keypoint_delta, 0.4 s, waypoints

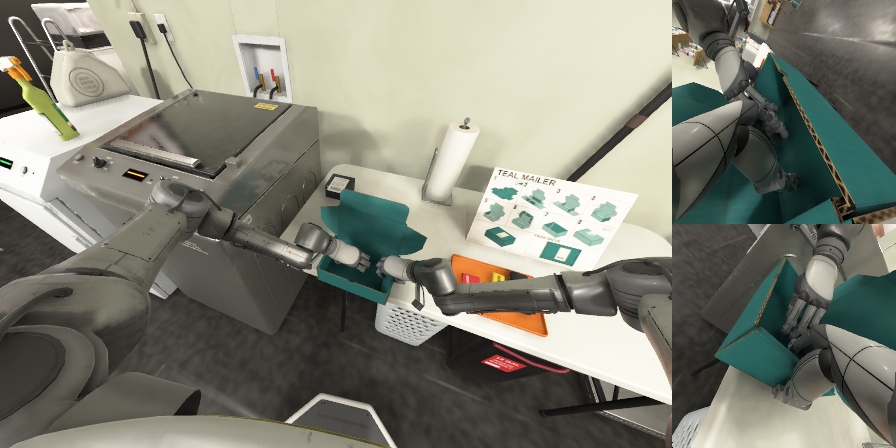R 192 698 412, 14 95 28, -82 -5 58, 24, tips 16 34 133, 25 73 135, 6 75 136, -11 77 131. L 59 705 469, 20 91 36, -93 7 35, 59, tips 13 -14 134, 25 -89 135, 7 -88 135, -11 -89 131. Base. Head 11 46. Camera 1466, 0 72 69, 100 0 0

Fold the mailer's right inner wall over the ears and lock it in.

R509501495478500517505499498t501517495i499490498m500487496r500498500 L501510500490501501502502497t499503501i503495500m500500500r500500500 B500500500
